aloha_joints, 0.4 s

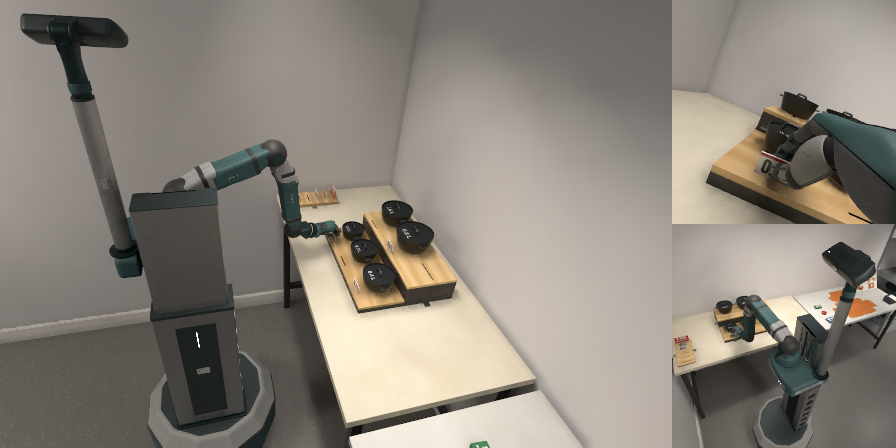R joints 77 67 106 -62 22, 229 -594 58, 35 -48 -81, -10 -87 47, 0, tips 16 38 123, 21 53 126, 4 53 125. Torso joints 753. Base. Camera -1191 -131 1151, 78 -26 -57, -27 -96 7
[1.337, 1.170, 1.847, -1.079, 0.385, 0.00, 0.016, 0.038, 0.123, 0.021, 0.053, 0.126, 0.004, 0.053, 0.125, 0.753, 0.000, 0.000, 0.000]

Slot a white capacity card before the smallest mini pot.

[1.340, 1.167, 1.850, -1.080, 0.383, 0.11, 0.016, 0.034, 0.124, 0.021, 0.059, 0.126, 0.004, 0.059, 0.125, 0.753, 0.000, 0.000, 0.000]
